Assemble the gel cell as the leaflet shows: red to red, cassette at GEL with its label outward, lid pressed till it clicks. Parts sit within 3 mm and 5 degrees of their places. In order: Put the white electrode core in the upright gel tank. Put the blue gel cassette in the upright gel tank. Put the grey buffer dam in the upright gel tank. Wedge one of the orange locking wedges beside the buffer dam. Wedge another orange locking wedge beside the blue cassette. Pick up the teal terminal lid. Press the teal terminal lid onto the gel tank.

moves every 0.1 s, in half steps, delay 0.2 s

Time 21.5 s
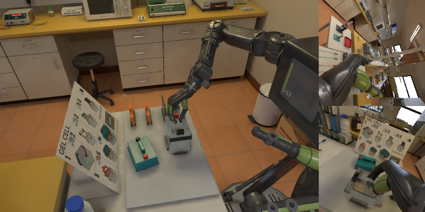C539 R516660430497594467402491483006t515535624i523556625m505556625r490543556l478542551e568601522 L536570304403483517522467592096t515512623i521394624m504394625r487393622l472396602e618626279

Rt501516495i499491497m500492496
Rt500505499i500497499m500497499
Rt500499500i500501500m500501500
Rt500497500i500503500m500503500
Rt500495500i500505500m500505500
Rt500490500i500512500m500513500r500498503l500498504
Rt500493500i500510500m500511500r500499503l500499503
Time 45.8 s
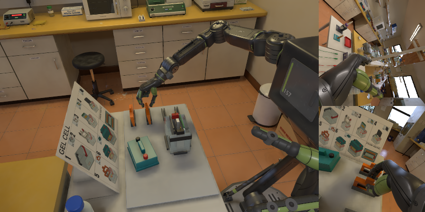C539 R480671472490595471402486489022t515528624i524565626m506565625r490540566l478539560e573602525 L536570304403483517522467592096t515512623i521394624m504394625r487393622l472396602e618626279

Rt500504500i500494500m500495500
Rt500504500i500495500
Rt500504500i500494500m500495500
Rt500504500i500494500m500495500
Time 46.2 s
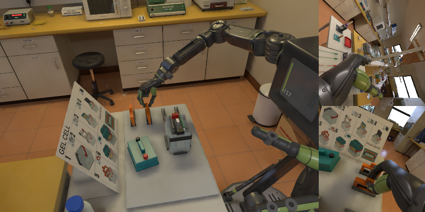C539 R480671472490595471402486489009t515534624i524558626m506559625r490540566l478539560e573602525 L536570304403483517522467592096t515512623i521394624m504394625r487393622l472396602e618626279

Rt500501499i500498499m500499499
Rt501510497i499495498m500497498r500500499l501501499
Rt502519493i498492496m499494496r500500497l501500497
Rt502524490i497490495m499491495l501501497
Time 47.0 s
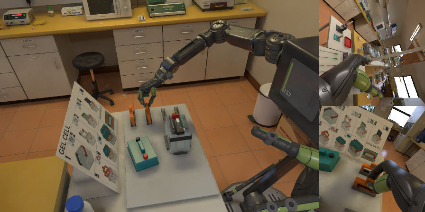C539 R480670472490595471402486488004t515537624i523556625m506557625r490540562l479540556e573602525 L536570304403483517522467592096t515512623i521394624m504394625r487393622l472396602e619626279

R504448499r500501497l500500498
R509432490e512478509
R515416476r500501498l500501498e512474509
R526414459499498498500
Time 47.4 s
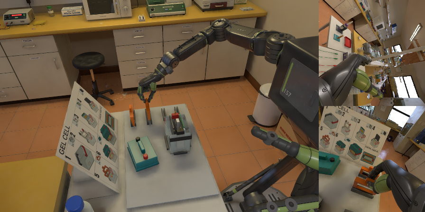C539 R481660471490595471402486489004t515537624i523556625m507556624r490540559l479540554e575599526 L536570304403483517522467592096t515512623i521394624m504394625r487393622l472396602e619626279

R537424442499498496500
R543438430498498494500r500501499l500501499
R547450422498500494500
R549460417498500494500
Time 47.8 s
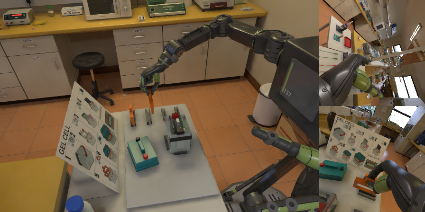C539 R488644460492595470401488488004t515537624i523556625m507556624r490541557l478541552e576595527 L536570304403483517522467592096t515512623i521394624m504394625r487393622l472396602e619626279

R550468414499498496500r499501499l500501499
R548476419499498496500
R546482426499498496500e469486477
R539488437
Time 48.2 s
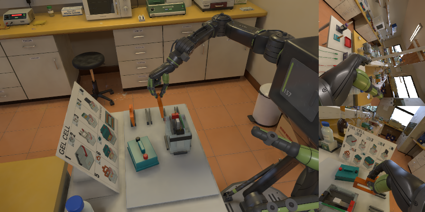C539 R499637442495595469401491488004t515537624i523556625m507556624r490542556l478542551e571594524 L536570304403483517522467592096t515512623i521394624m504394625r487393622l472396602e619626279

R531492451499500498500
R525496464
R517496475
R511498488
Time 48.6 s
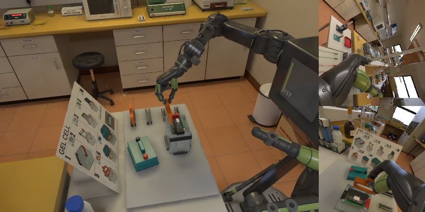C539 R506635431496595469401492488004t515537624i523556625m507556624r490542556l478542551e566592520 L536570304403483517522467592096t515512623i521394624m504394625r487393622l472396602e618626279

hold
hold
hold
hold
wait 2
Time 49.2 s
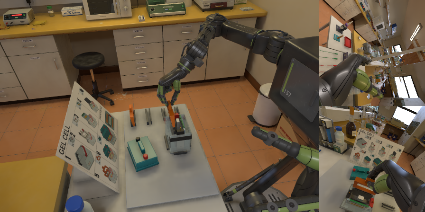C539 R507635429497595469401492488004t515537624i523556625m507556624r490542556l478542551e565592519 L536570304403483517522467592096t515512623i521394624m504394625r487393622l472396602e618626279

hold
R500502500501500502500
R499506498501500504500
R499508496503500503500
R499508496503500503500
R499514498
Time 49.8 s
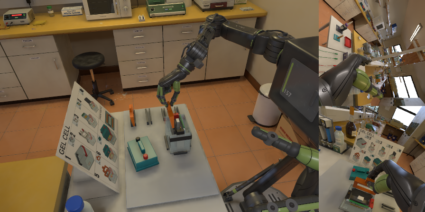C539 R506637429495595470401491487004t515537624i523556625m507556624r490542556l478542551e564593519 L536570304403483517522467592096t515512623i521394624m504394625r487393622l472396602e618626279

R502522499501500502500
R506532500
R511540500
R509548501t503521492i499489496r500501500
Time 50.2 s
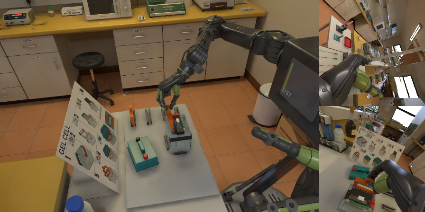C539 R506642429494596471401490487004t515537624i523556625m507556624r490542556l478542551e563595518 L536570304403483517522467592096t515512623i521394624m504394625r487393622l472396602e618626279

R507548502
R505542502
R503534501e497508497
R503526501
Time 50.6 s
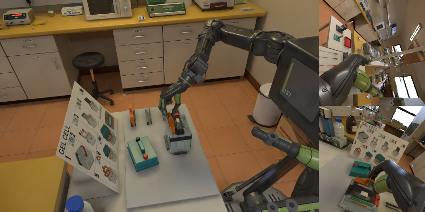C539 R508653429494595471401490487004t516536624i525556625m507556625r490543556l478542551e563599518 L536570304403483517522467592096t515512623i521394624m504394625r487393622l472396602e618626279

R504520501
R504512501
hold
hold
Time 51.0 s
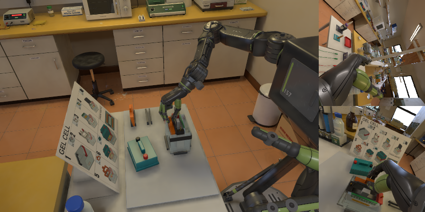C539 R508657429493595471401489487004t516537624i525556625m507557625r490543556l478542551e563600518 L536570304403483517522467592096t515512623i521394624m504394625r487393622l472396602e619626279

Rt502516494i498492497m499492497
Rt501506498i499497499m499497499
Rt500499500i500501500m500501500
Rt500496500i500503500m500503499
Rt500494500i500504499m501504499
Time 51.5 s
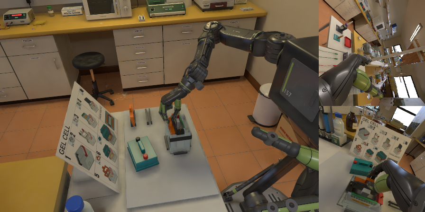C539 R508657429494595471401489487005t516537624i525557626m507558625r490543556l478542551e563600518 L536570304403483517522467592096t515512623i521394624m504394625r487393622l472396602e619626279

Rt499488500i501511499m500509499r500498503l501498503
Rt499486501i500511499m499509500r500499503l501497504
Rt499485502i499506500m499505501r500498506l500499503
R503496501t499485502l500499502
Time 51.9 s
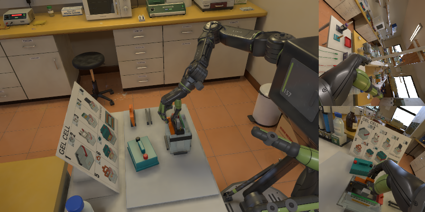C539 R508657429494595471401489487016t516534622i525565625m508565624r490542558l478541552e563600518 L536570304403483517522467592096t515512623i521394624m504394625r487393622l472396602e619626279

R504484501t499484503i499498501l500500502
R504468501t499485502r500500502
R503446501t499493501r500500502l501500502
R495432504t500504500r500500502
